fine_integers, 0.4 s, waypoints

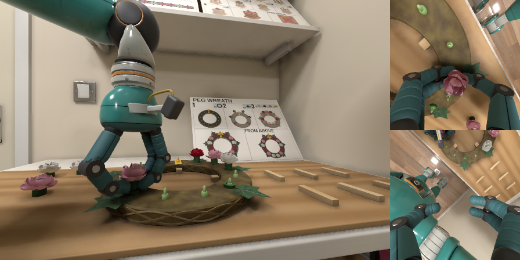R 300 -143 1169, -1 1 -100, 70 -71 -1, 49, tips 0 -33 130, 12 32 131, -12 32 131. L 411 38 892, 0 0 -100, -75 66 0, 7, tips 0 17 129, 12 -7 131, -12 -8 131. Base. Head -9 0. Camera 184 -15 980, 99 -16 0, -16 -99 0
29954,-14306,116857,-28963,-11938,105,4852,0,-3344,13004,1152,3215,13117,-1152,3220,13141,41149,3840,89222,12910,-28618,-44,748,0,1687,12943,1152,-713,13059,-1151,-829,13081,0,0,0,-1636,-8

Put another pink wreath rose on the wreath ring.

29974,-14310,116858,-28962,-11937,104,4916,0,-3363,12978,1152,3240,13122,-1151,3286,13151,41184,3832,89160,12909,-28614,-44,3224,0,3006,12951,1151,-2448,13052,-1151,-2601,13058,-1,7,0,-1633,-8
